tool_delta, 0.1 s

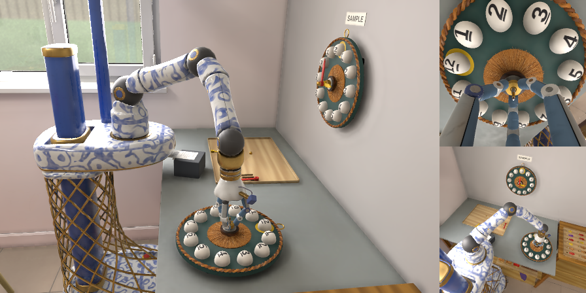R 48 585 834, 3 100 -3, -99 3 -14, 19, tips 0 -17 146, 16 9 146, -15 10 145. Base. Camera 660, 1 38 92, 100 -3 0

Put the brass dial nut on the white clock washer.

R499499501498500552486t501524486i470482478m529482478 B500500500
